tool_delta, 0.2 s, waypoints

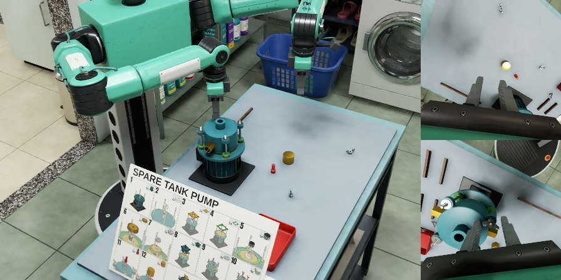R -19 906 1306, 0 100 1, -4 -1 100, 38. L 249 864 1362, 0 100 0, -16 0 -99, 30. Base. Camera 1123, -2 61 79, 100 4 0

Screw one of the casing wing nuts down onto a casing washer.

R500500500500500467500 L500500500500500500500 B500500500
